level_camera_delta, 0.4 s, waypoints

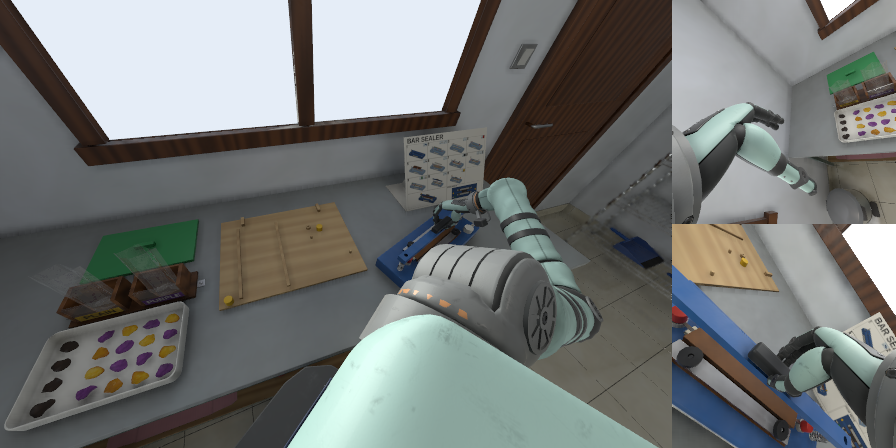R 368 509 508, 1 100 0, -64 0 77, 18, tips 12 24 105, 19 55 105, 5 55 105. L -492 104 -113, 0 100 0, 79 0 -62, 81, tips 13 10 103, 18 -89 104, 3 -90 105. Base. Head -52 44. Camera 1449, 3 72 70, 100 -4 0

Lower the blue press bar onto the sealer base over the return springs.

R500505500500500500485t501510497i500496499m500495499 L500500500500500500500 B500500500
